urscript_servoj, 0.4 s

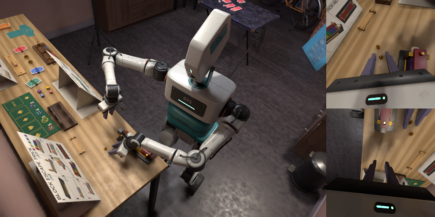R joints 94 74 -89 125 -95 106 -36, 352 -379 134, -2 -27 -96, 100 -6 0, 32. L joints 73 -5 -94 75 -113 44 12, 458 -248 18, 19 -60 -78, -95 -30 0, 36. Torso joints 372. Base. Camera 872 314 1192, -55 -34 -76, -61 79 8
servoj([1.6414, 1.2851, -1.5543, 2.1900, -1.6640, 1.8519, -0.6266]) # right
rq_move(191) # right
servoj([1.2700, -0.0794, -1.6490, 1.3022, -1.9799, 0.7751, 0.2052]) # left
rq_move(184) # left
set_torso([0.372])
set_base([0.000, 0.000, 0.0000])

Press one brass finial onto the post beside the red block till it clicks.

servoj([1.2698, -0.0784, -1.6492, 1.3036, -1.9820, 0.7746, 0.2071]) # left
rq_move(255) # left
